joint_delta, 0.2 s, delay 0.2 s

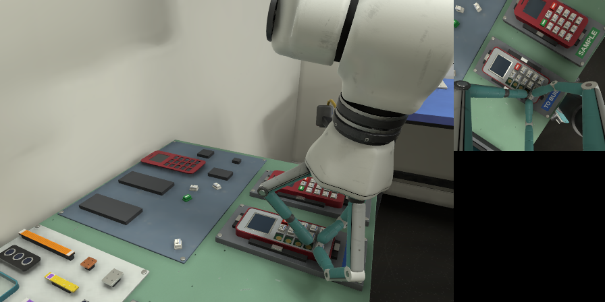R joints 92 -3 -98 116 -105 94 94, 286 122 803, 20 -6 -98, -88 -45 -15, 12, tips 0 -11 167, 12 6 167, -11 6 167. Torso joints 276. Base. Camera 117 402 1105, 70 -57 -43, -63 -78 -1

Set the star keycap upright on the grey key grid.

R499502500500501498498510t500494501i504503500m497503500
